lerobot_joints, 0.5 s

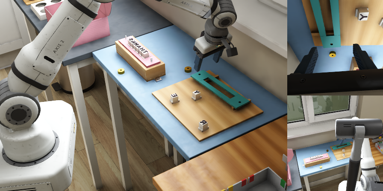R joints -16 39 84 23 62 -115, 618 237 109, -14 32 -94, -88 -47 -3, 68. Torso joints 434. Camera 398 -949 877, 0 81 -59, 99 -7 -9
{"j1.pos": -15.7, "j2.pos": 39.3, "j3.pos": 84.1, "j4.pos": 23.2, "j5.pos": 61.7, "j6.pos": -114.6, "grip.pos": 62, "t1.pos": 434.1}

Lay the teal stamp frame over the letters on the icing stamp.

{"j1.pos": -11.2, "j2.pos": 46.7, "j3.pos": 77.1, "j4.pos": 21.8, "j5.pos": 64.2, "j6.pos": -118.3, "grip.pos": 62, "t1.pos": 434.2}
